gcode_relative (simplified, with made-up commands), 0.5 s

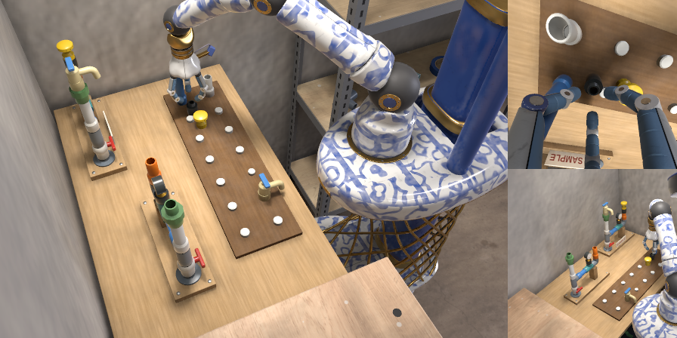R 418 -431 85, 0 1 -100, 27 96 1, 37, tips 0 -27 147, 23 13 147, -23 13 147. Base. Camera 681 648 1091, -25 -58 -78, -91 40 0

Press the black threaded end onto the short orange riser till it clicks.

G91 G1 X-1.6 Y2.1 Z-19.6 A0.0 B0.0 C0.0 S37.8
